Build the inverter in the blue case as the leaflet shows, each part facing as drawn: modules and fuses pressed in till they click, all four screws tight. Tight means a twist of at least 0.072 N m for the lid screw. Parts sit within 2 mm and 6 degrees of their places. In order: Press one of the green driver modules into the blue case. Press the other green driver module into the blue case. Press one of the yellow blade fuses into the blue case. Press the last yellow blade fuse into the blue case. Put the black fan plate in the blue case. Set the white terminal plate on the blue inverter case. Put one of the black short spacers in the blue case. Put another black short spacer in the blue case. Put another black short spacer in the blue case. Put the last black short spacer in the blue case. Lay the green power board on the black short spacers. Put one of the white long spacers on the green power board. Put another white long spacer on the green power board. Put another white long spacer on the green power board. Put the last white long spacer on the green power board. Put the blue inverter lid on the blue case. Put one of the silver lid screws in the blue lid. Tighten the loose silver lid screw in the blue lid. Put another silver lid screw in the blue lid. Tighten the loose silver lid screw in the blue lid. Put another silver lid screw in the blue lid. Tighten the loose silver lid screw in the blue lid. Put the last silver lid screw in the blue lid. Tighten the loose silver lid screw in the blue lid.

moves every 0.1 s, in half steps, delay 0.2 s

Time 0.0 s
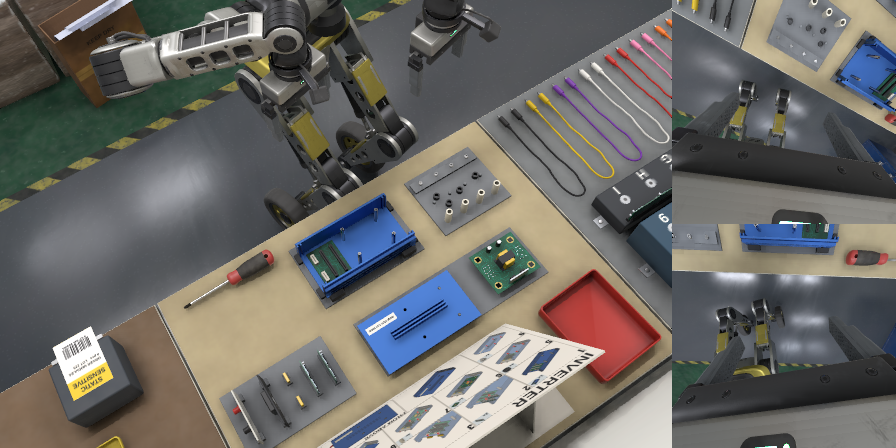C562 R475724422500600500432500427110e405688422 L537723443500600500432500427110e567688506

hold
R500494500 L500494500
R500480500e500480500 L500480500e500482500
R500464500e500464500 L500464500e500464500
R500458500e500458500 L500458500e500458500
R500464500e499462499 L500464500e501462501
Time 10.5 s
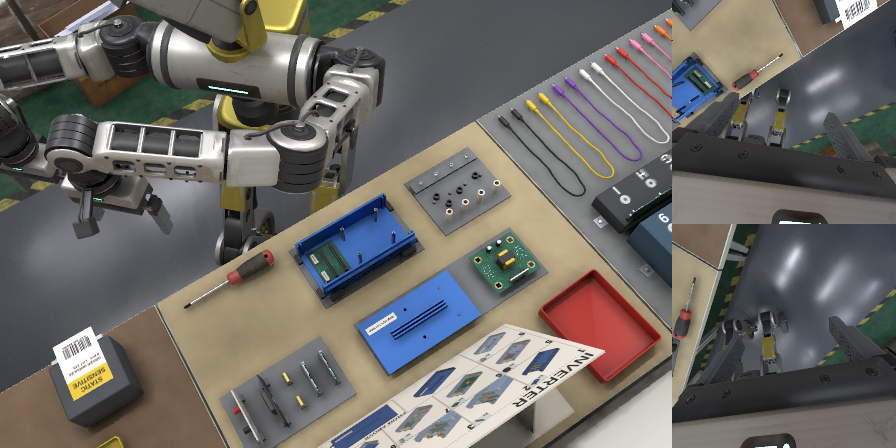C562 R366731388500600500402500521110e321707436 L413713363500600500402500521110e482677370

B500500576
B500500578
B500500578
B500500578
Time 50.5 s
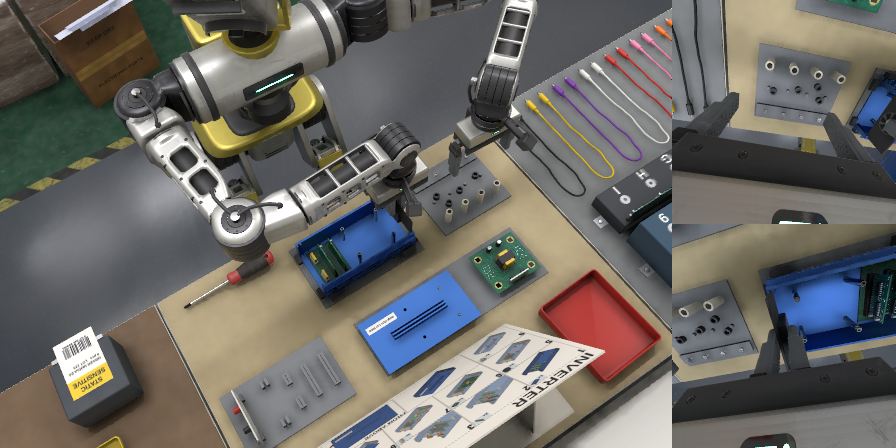C562 R517767396500600500415500448012e454715361 L559759419500600500413500451110e577708489

R500536500
R500542500
R499540501
R500530500
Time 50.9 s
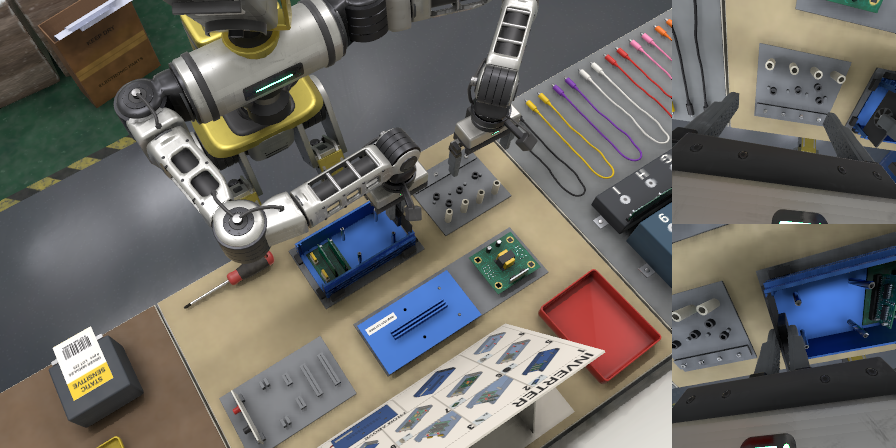C562 R517772396500600500415500448012e454717361 L559759419500600500413500451110e577708489

R500520500
hold
hold
hold
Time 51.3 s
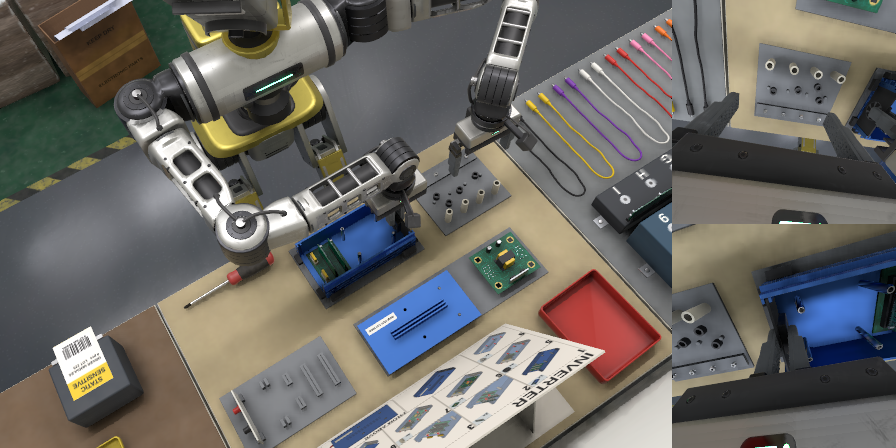C562 R517777396500600500415500448012e454720361 L559759419500600500413500451110e577708489

R500504500500500500514
R500504500500500500509
hold
hold
R499488501
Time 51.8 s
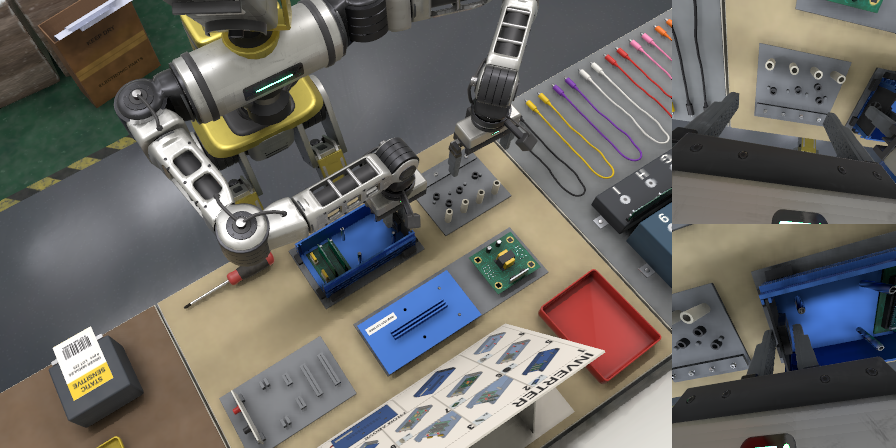C562 R517778397500600500415500448024e454720361 L559759419500600500413500451110e577708489

R500468500
R493452490
R483444475
R467456454
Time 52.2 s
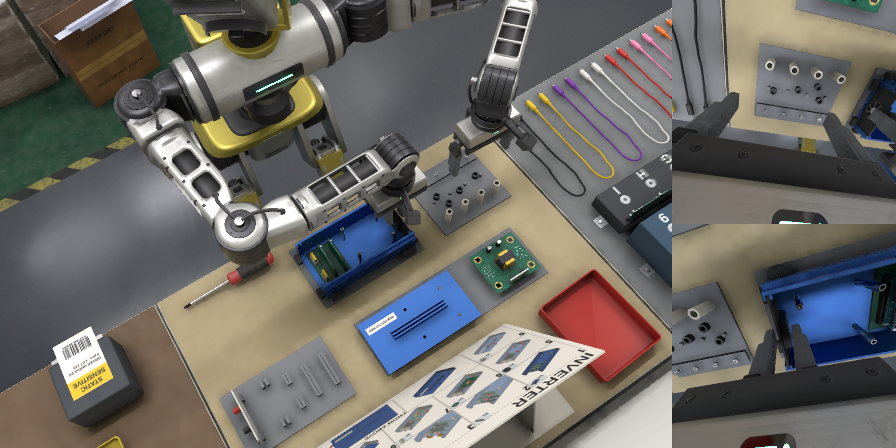C562 R517773396500600500415500448021e454719361 L559759419500600500413500451110e577708489

R451480434
R442498418
R441504413
R441504416
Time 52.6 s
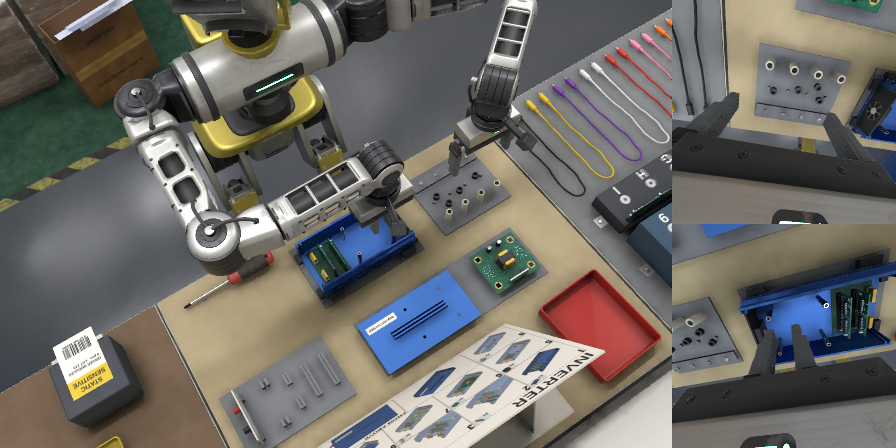C562 R510766387500600500415500448021e445714355 L559759419500600500413500451110e577708489

R441504416
R441504416
R441504416
R441504416
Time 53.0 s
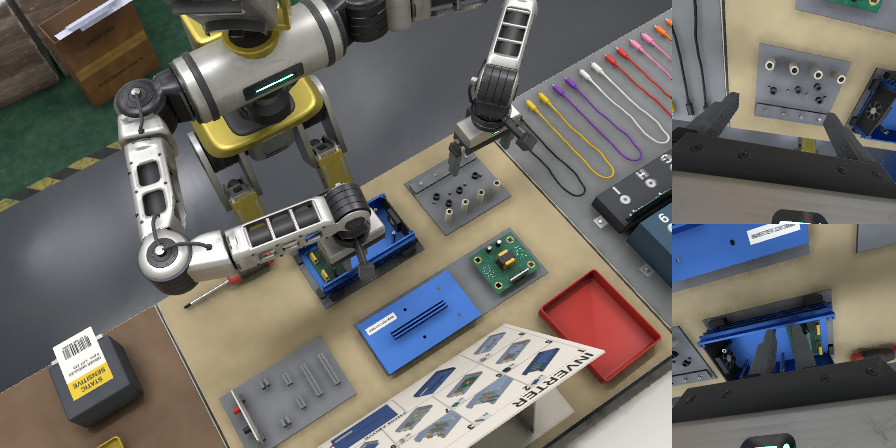C562 R495767366501600500415501448021e427715347 L559759419500600500413500451110e577708489

R441504413
R441504413
R441504416
R441504416
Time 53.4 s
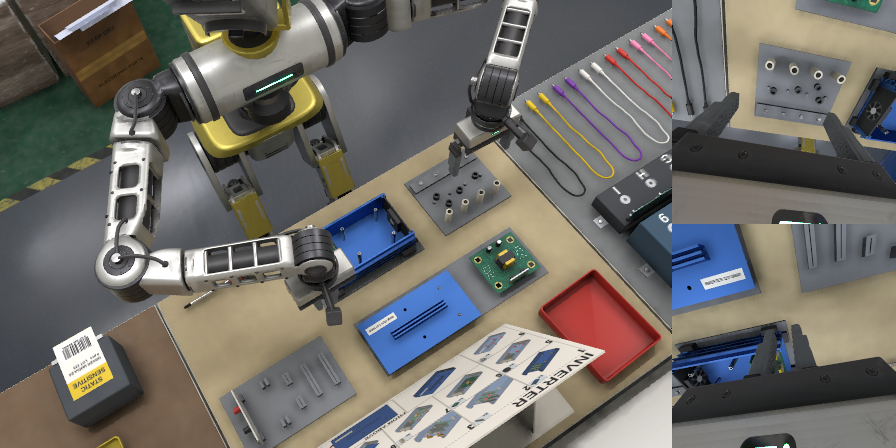C562 R482768347501600500415501448021e411715345 L559759419500600500413500451110e577708489

R441504416
R441504416
R441502416
R441502416
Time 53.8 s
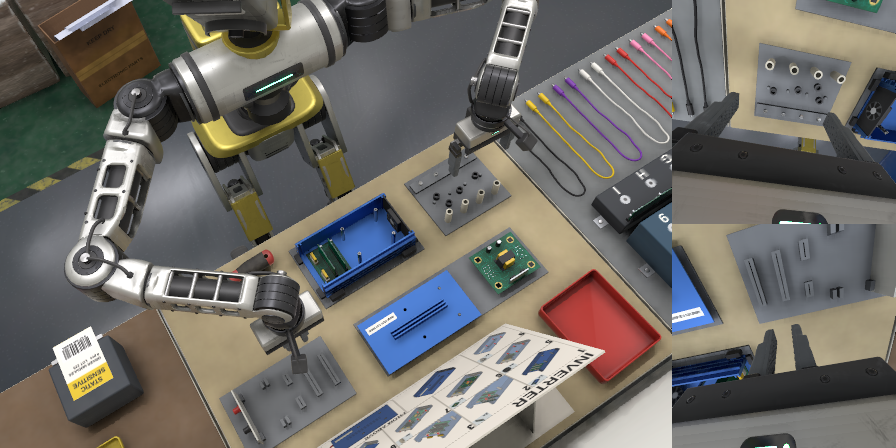C562 R468769329500600500415500448021e399715345 L559759419500600500413500451110e577708489

R441504416
R447504424
R457502437
R467502452
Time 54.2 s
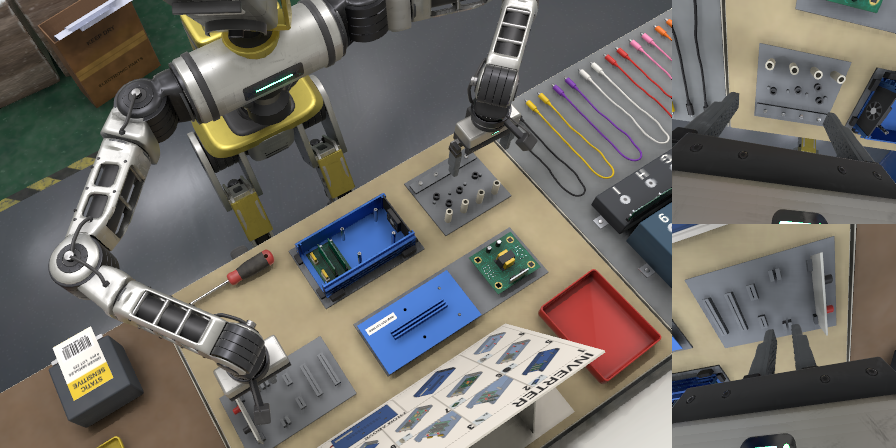C562 R455769311500600500415500448021e392715346 L559759419500600500413500451110e577708489

R476500465
R486500478
hold
R499500499
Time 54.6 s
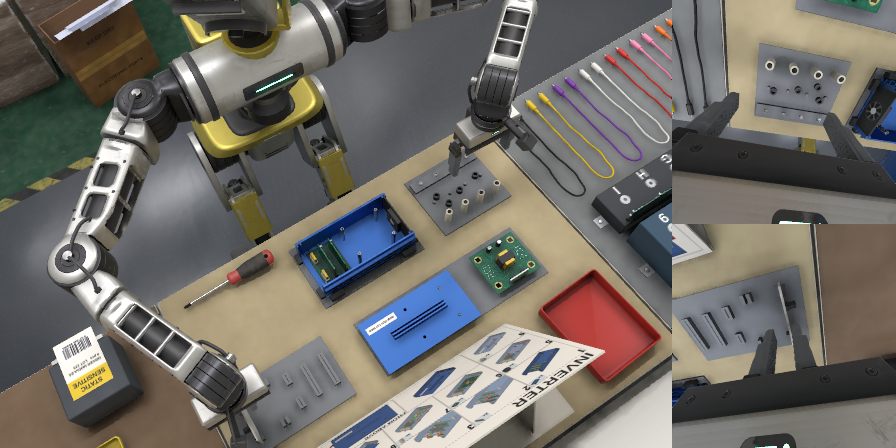C562 R448770301500600500415500448021e392715346 L559759419500600500413500451110e577708489

hold
R500500500
R500506500
R501514501500498500500
R501524501
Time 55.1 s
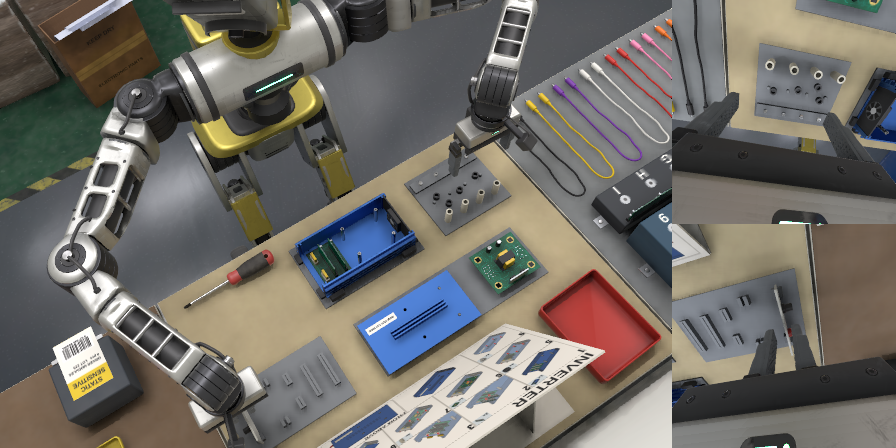C562 R448770300500600500415500448021e392715346 L559759419500600500413500451110e577708489

R500532500
R500530500
R500522500
R500510500
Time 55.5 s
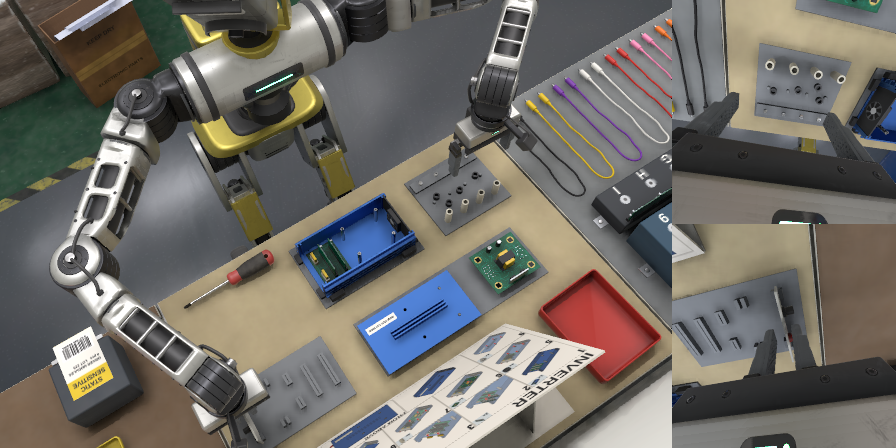C562 R448774300500600500415500447021e392717346 L559759419500600500413500451110e577708489

R500504500
hold
R500500500500500500479
hold
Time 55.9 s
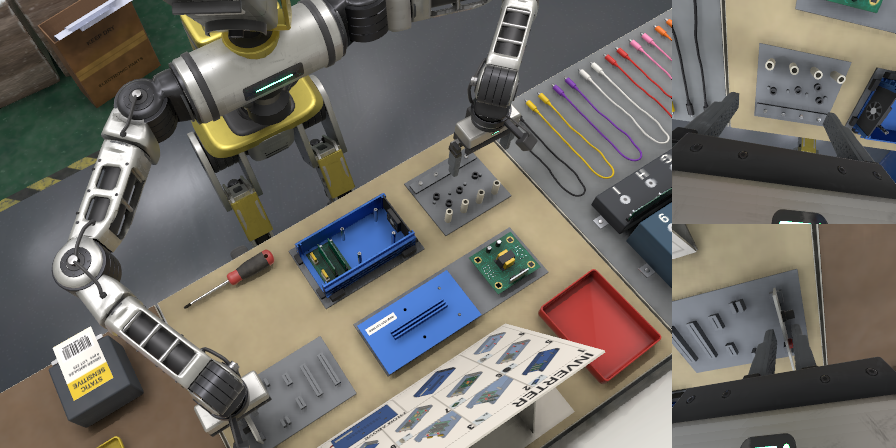C562 R448777300500600500415500447021e392718346 L559759419500600500413500451110e577708489

hold
hold
R500490500
R500470500
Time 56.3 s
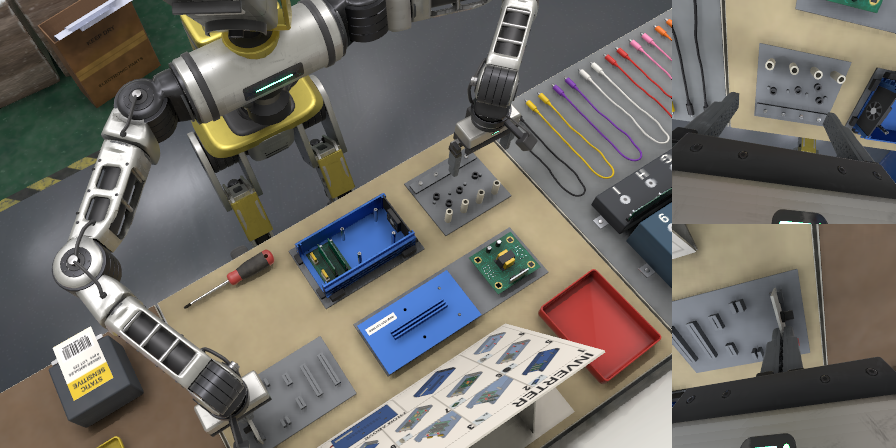C562 R448777300500600500415500447002e392718346 L559759419500600500413500451110e577708489

R501450501
R503436506
R509440525
R520458555
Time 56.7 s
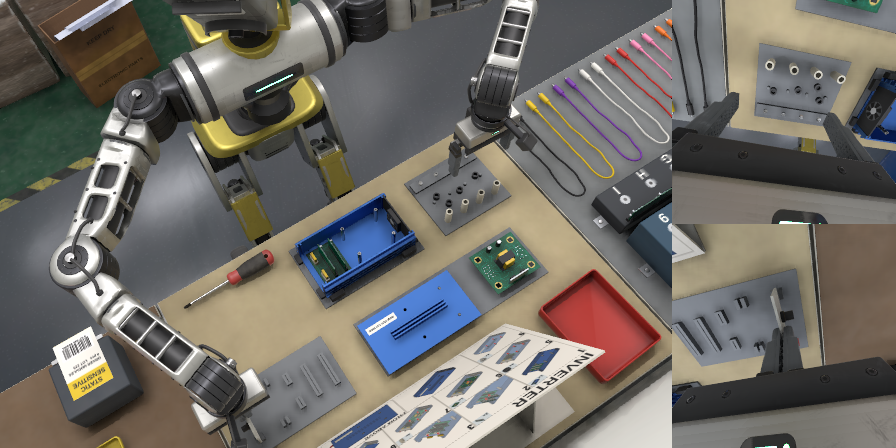C562 R448771300500600500415500447002e392716346 L559759419500600500413500451110e577708489

R531480580e487488501
R536494591e491492502
R536500594
R535500595
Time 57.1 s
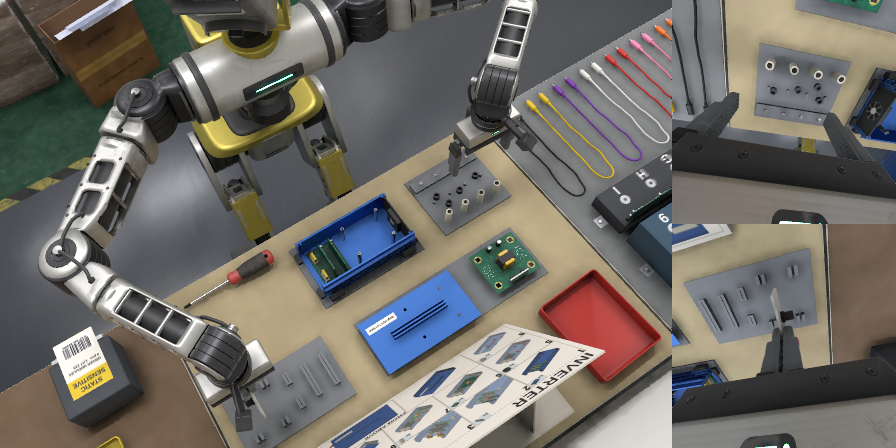C562 R452762311500600499415500447002e389712347 L559759419500600500413500451110e577708489

R536500597
R538500595
R536502594
R536502594
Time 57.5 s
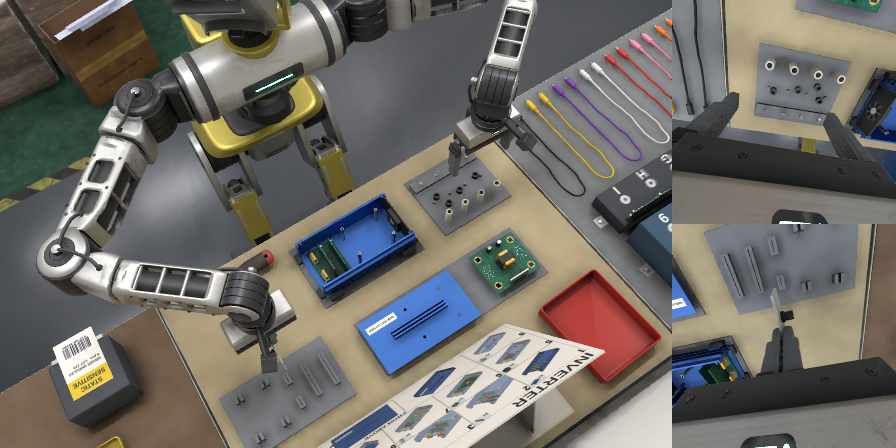C562 R460762332500600499415500447002e390712347 L559759419500600500413500451110e577708489

R536500594
R536500594
R532500587
R527500572e548494497
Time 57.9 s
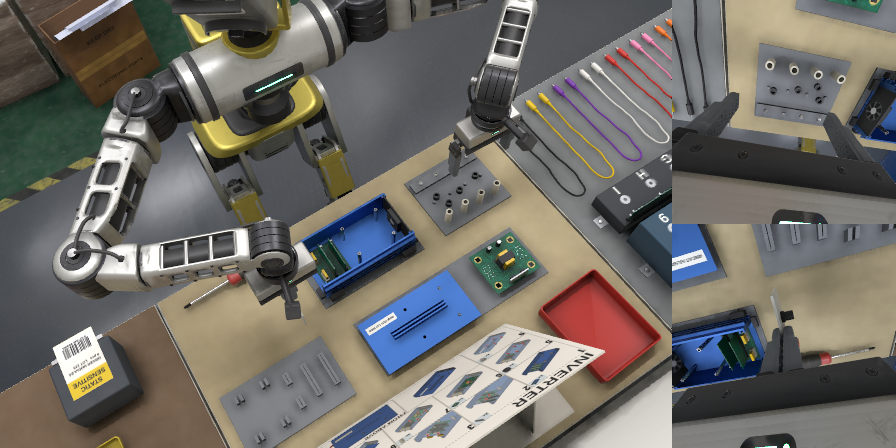C562 R468762353500600499415500447002e397713345 L559759419500600500413500451110e577708489

R520504552
R513508532500500500500
R506508516
R503504506
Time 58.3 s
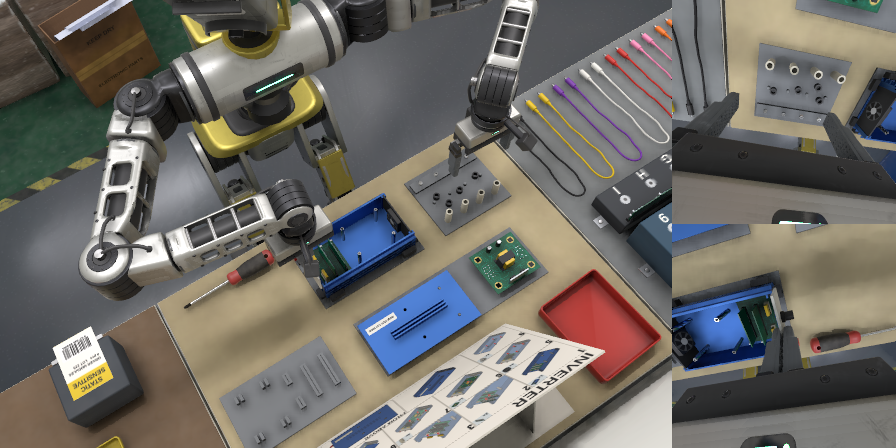C562 R474762369500600500415500447002e407712344 L559759419500600500413500451110e577709489

hold
hold
R500502500
R500504500
R500508500
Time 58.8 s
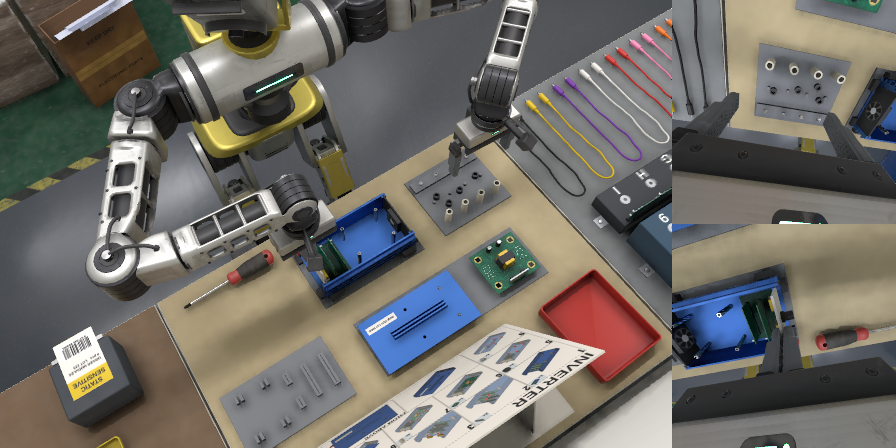C562 R475764371500600500415500447002e408713344 L559759419500600500413500451110e577709489

R500510500
R500510500
R500508500
hold
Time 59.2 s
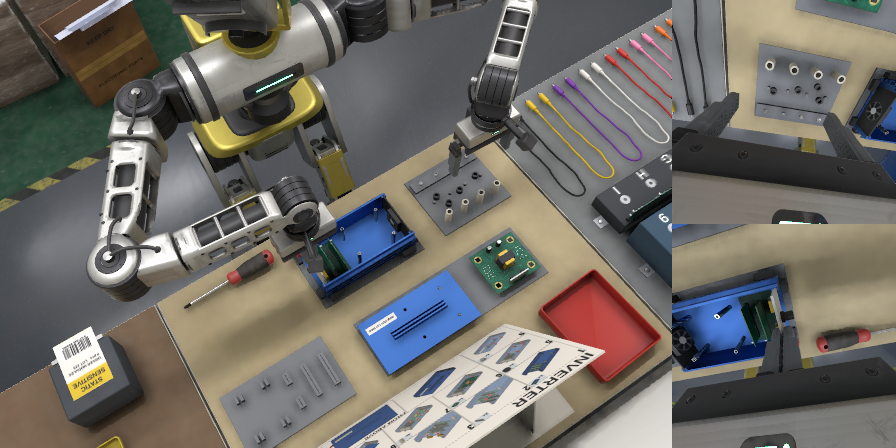C562 R475765371500600500415500447002e408713344 L559759419500600500413500451110e577709489

hold
hold
R500518500
R500536500
R500542500
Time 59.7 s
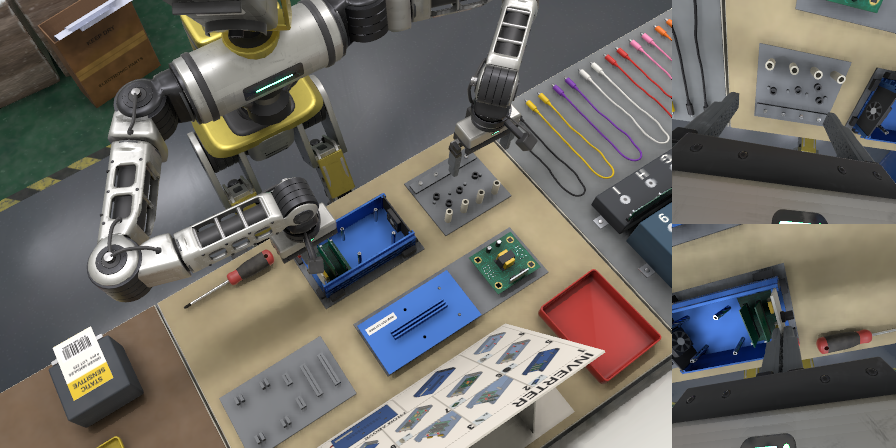C562 R475766371500600500415500447002e408714344 L559759419500600500413500451110e577709489

R500540500
R500530500
R499520501
hold
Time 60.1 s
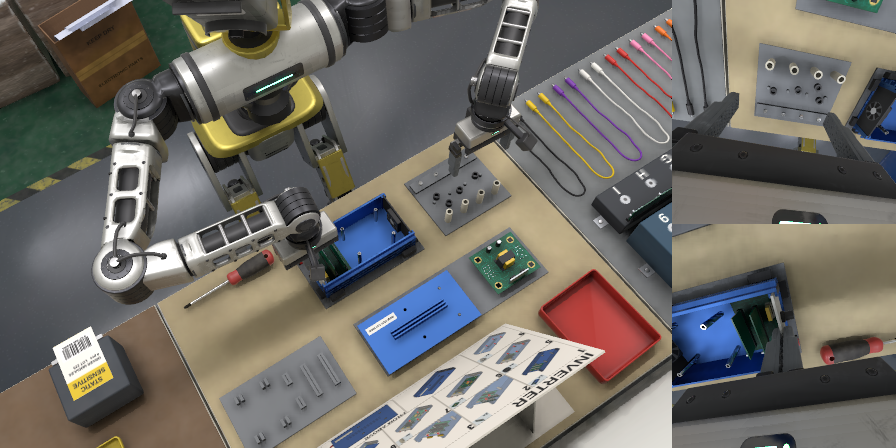C562 R475775371500600500415500447002e408718345 L559759419500600500413500451110e577709489

hold
R500506500501500499515 L488510489500496500460
R500502500501500499509 L474522477500492500460
R499482499500500500500 L458532465500486500460
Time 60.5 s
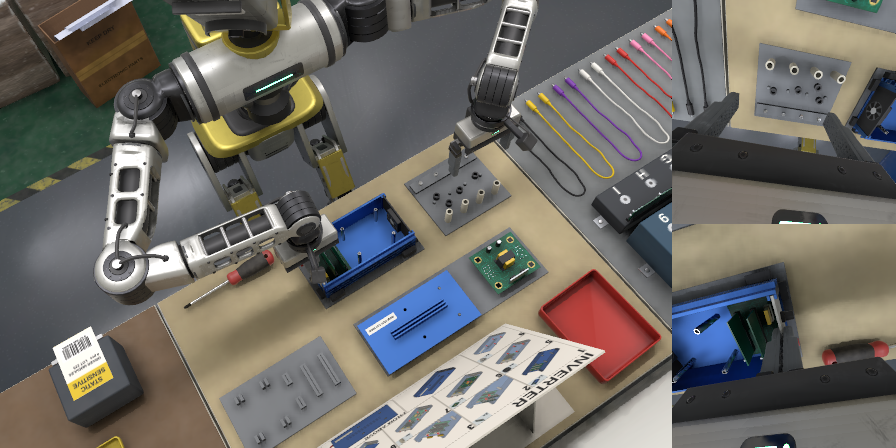C562 R475776371500600500415500447002e408719345 L559759419500600500413500451110e577708489

R494456497 L448540458500484500460
R475446482 L455544462499486501460
R452448465 L467544473499488501487
R432462451 L481536485
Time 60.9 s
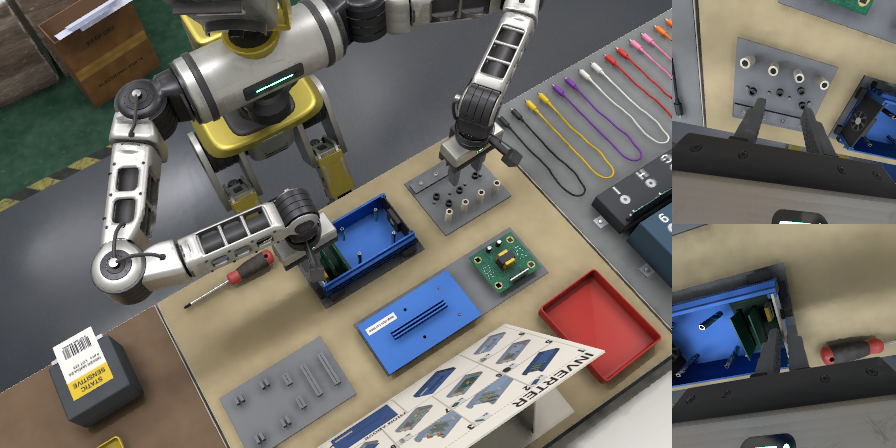C562 R475772371500600500415500447011e407717345 L550766413500600500418501443032e579709478

R419476443 L492524494
R414480437 L499512499
R415482439
R425484447
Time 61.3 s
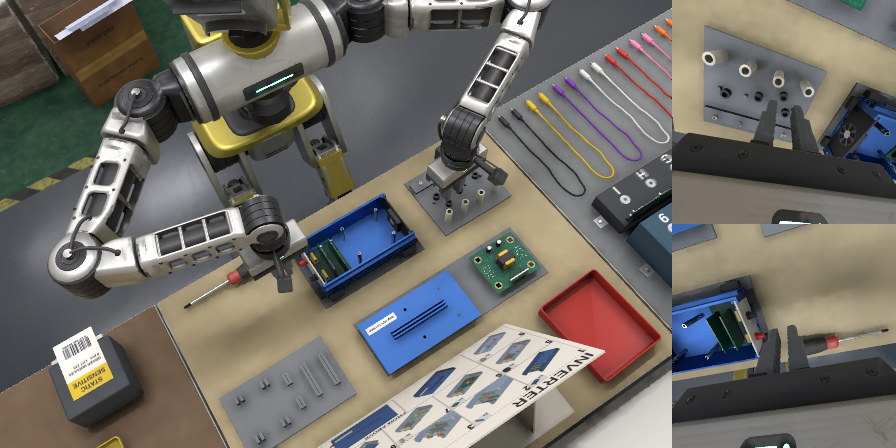C562 R461764361501600500415501447011e390713347 L546774409500600500421500439019e579712472

R439488456e442490525
R455492468e462492521
R471494480e478496514
R488496489e491498505
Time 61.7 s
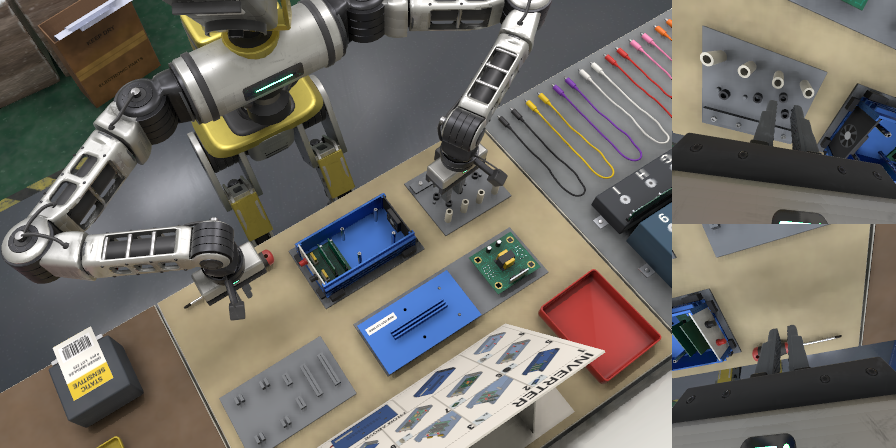C562 R444760349501600500415501447011e372712353 L546774409500600500421500439019e579712472

hold
hold
R500502500
hold
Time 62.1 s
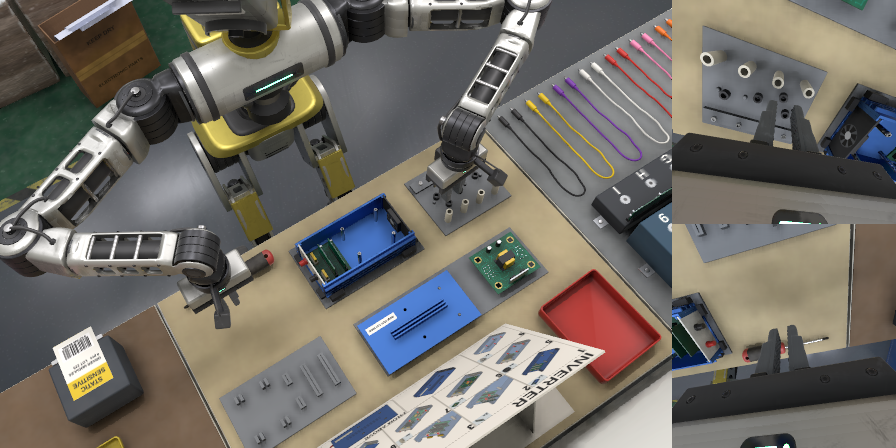C562 R441759346500600500415500447011e369711355 L546774409500600500421500439019e579712472

hold
L500518500
L499536501
L500542500
L500536500
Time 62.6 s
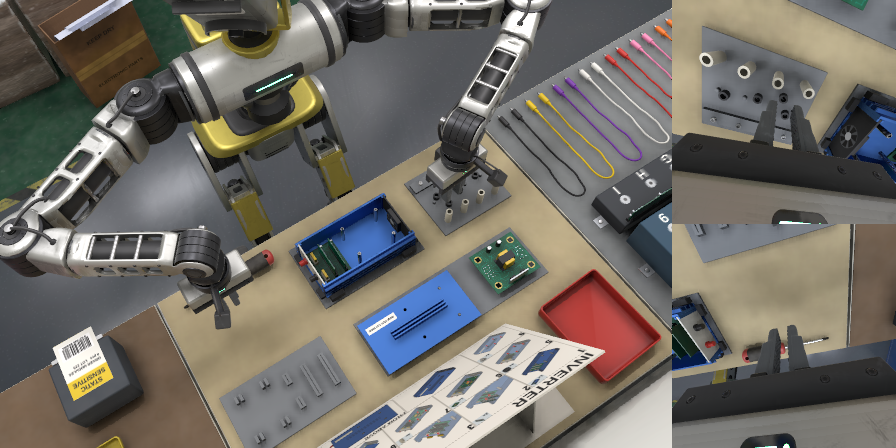C562 R441759346500600500415500447011e369711355 L546776409500600500421500439019e579712472

L500526500
L500518500
L500508500
hold
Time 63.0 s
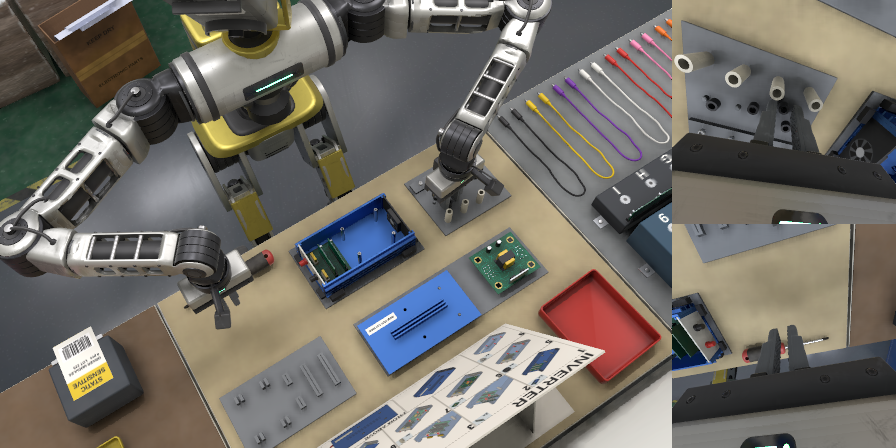C562 R441759346500600500415500447011e369711355 L546784409500600500421500439019e579715471

L500500500500498500481
hold
hold
hold
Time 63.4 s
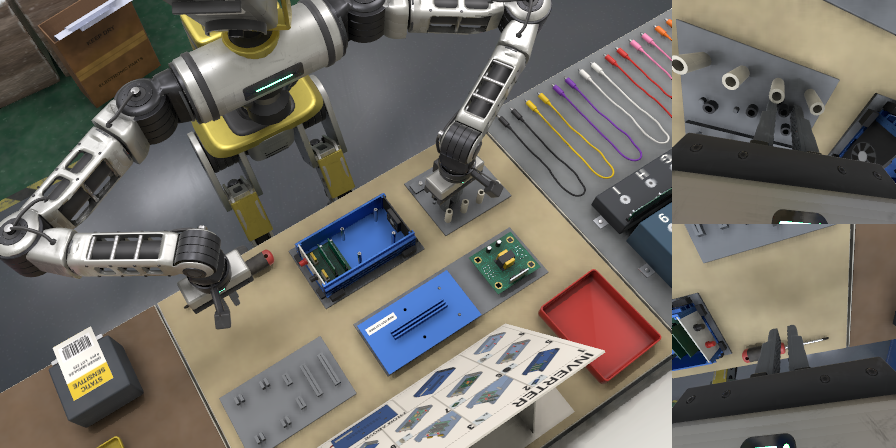C562 R441759346500600500415500447011e369711355 L546785409500600500421500438019e579716471

L500496500
L500480500
L500462500
L499446501
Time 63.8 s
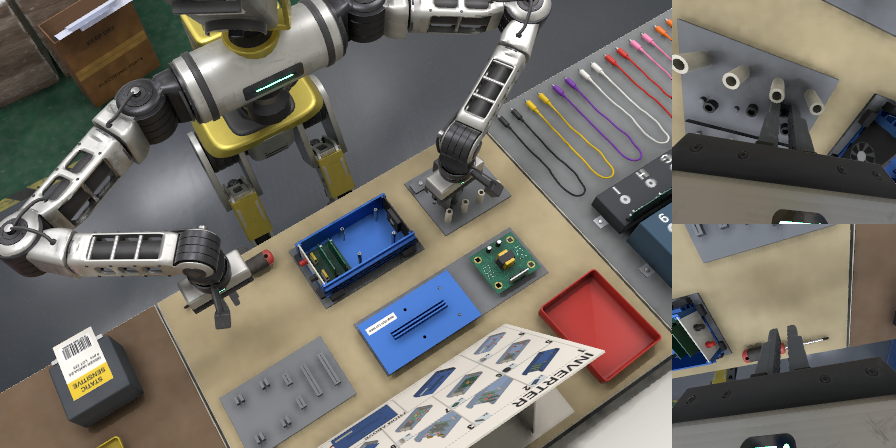C562 R441759346500600500415500447011e369711355 L546784409500600500421500438012e579716471

L492438500
Re499500499 L465446491e500476473
L436464483e496478445
L416484479501498499500
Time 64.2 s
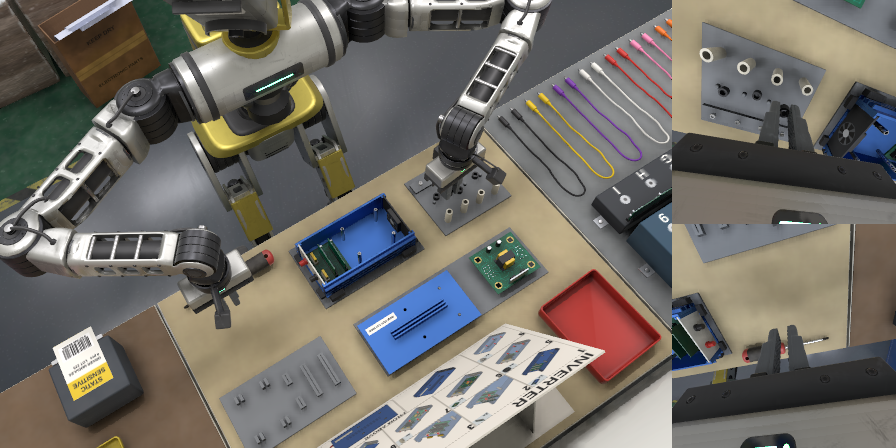C562 R441759346500600500415500447011e369711355 L544772408500600499422500438012e579712472

L406496480
R500498500 L405498478499498501500
L408500478500498503500
L420500480
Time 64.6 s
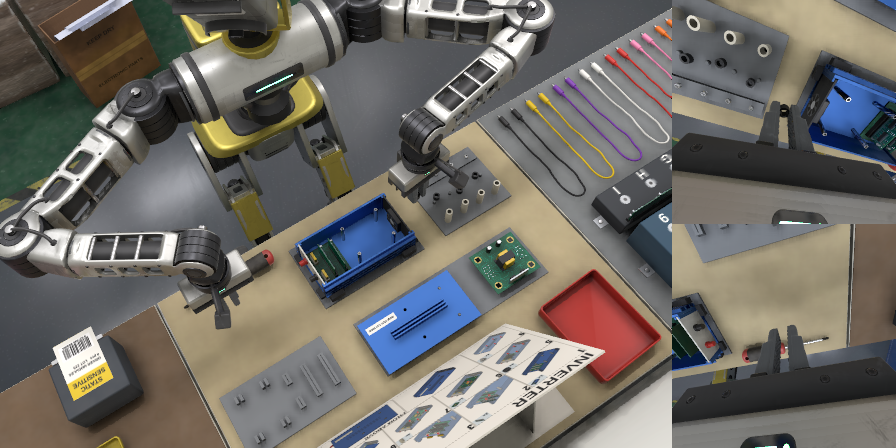C562 R441759346500600500415500447011e369712355 L525769404501600500422501437012e577709457

L437502484500498500500
L458506489
L476510495
hold
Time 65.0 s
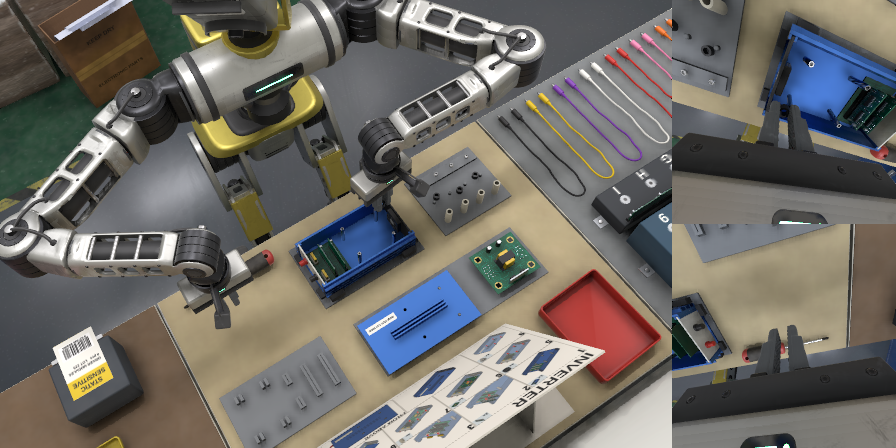C562 R441759346500600500415500447011e369712355 L509769400501600500423501436012e571709439

hold
L500500500
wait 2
L501502501
L501506501501500501500
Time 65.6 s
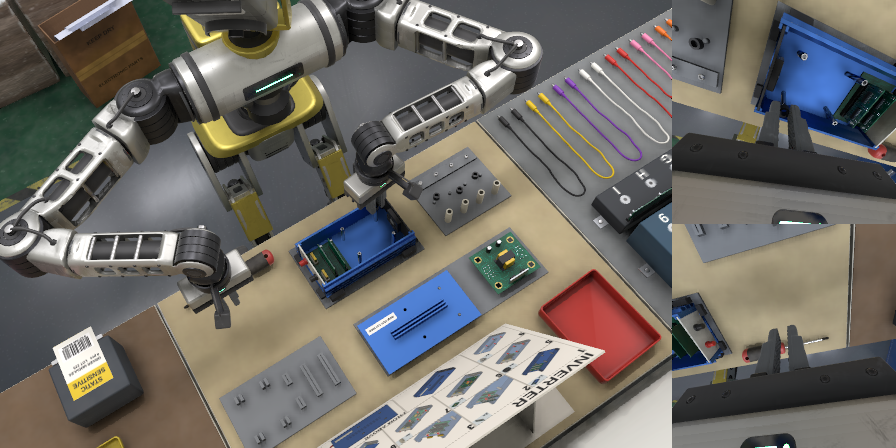C562 R441759346500600500415500447011e369712355 L507770400500600500423500436012e569710436

L501508501
L500510500e500500500
L500510500e499498499
L500508500
